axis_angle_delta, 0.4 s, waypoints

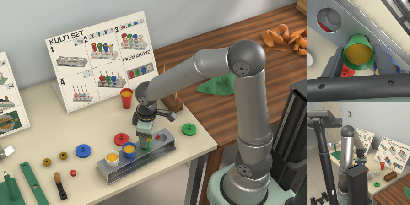R 259 -301 94, 0 0 -100, 64 77 0, 48. Base. Camera 759 550 1299, -37 -59 -72, -87 49 4

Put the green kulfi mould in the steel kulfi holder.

position: 0.0 0.0 -1.3; rotation: -0.71 -0.70 -0.07 0.1; gripper: 3.8
base: 0.0 0.0 0.0
